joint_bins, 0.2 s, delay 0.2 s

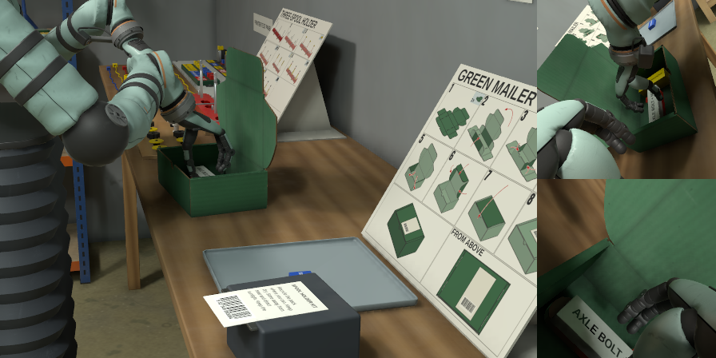R joints 41 15 -60 100 40 -101 93, 414 37 45, 0 0 -100, 98 21 0, 40, tips 12 13 105, 18 65 106, 3 65 105. L joints 1 43 -8 141 81 -92 22, 319 193 148, 9 -5 -99, -65 76 -10, 40, tips 13 -13 104, 18 -65 105, 4 -66 106. Torso joints 349. Base. Camera 284 -1376 446, 16 94 -29, 99 -17 0

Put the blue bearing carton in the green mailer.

119 151 145 158 146 112 128 127 128 128 128 128 128 128 128 128 128 129 128 127 129 127 127 130 127 128 128 128 128 128 128 128 128 128 128 128 128 128
